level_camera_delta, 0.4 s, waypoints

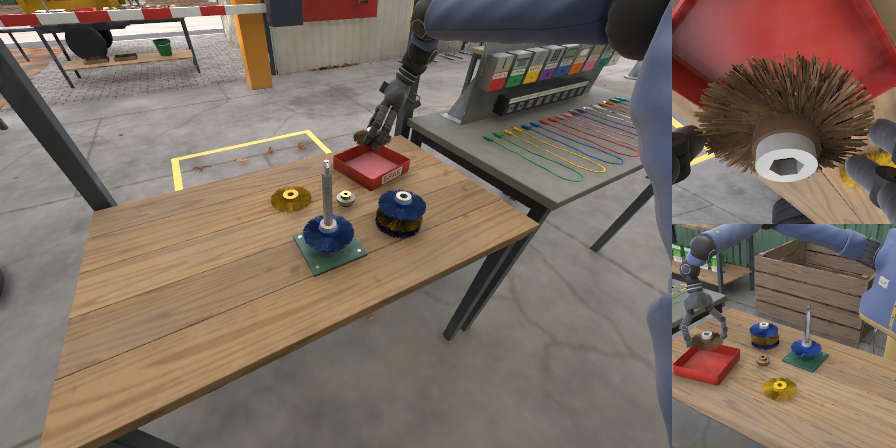R 118 392 866, -45 89 0, -9 -5 -100, 113, tips 0 -70 177, 15 72 178, -15 59 178. Camera 535, 0 68 73, 100 0 0

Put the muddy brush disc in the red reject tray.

R503570503500500500483t500524500i500480502m500479499
